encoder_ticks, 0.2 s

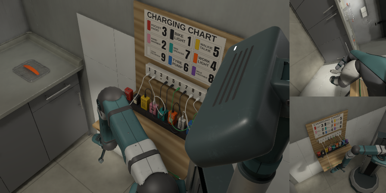R joints 67 74 95 -34 -33, 286 -540 795, -22 -33 -92, 76 -65 6, 14, tips 15 26 124, 15 68 126, 7 43 74. Torso joints 784. Base. Camera 109 405 1989, -3 -74 -67, -100 4 0
2807,2889,3124,1659,1667,14,15,26,124,15,68,126,7,43,74,784,0,0,2048

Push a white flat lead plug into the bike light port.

2811,2880,3105,1713,1719,14,15,26,124,15,68,125,7,43,74,784,0,0,2048
